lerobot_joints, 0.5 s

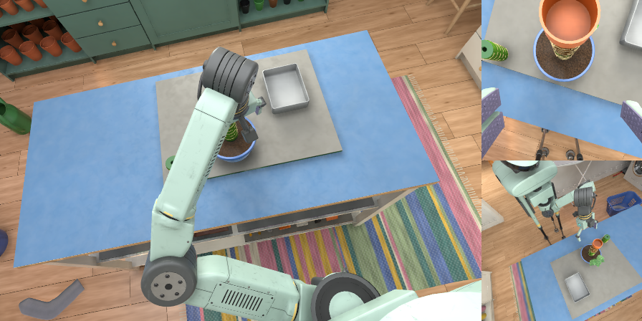R joints -60 112 54 98 71 112 126, 675 47 298, 24 2 -97, 10 -100 0, 120. Torso joints 612. Base. Camera 323 104 899, 39 -6 -92, -38 -92 -10
{"j1.pos": -60.4, "j2.pos": 112.0, "j3.pos": 53.6, "j4.pos": 98.5, "j5.pos": 71.5, "j6.pos": 111.6, "j7.pos": 126.0, "grip.pos": 100, "t1.pos": 612.1, "forward.pos": 0.0, "left.pos": 0.0, "turn_left.pos": 0.0}

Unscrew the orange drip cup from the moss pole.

{"j1.pos": -56.2, "j2.pos": 112.8, "j3.pos": 57.3, "j4.pos": 91.4, "j5.pos": 72.1, "j6.pos": 113.0, "j7.pos": 129.3, "grip.pos": 67, "t1.pos": 612.0, "forward.pos": -0.1, "left.pos": 0.0, "turn_left.pos": 0.0}
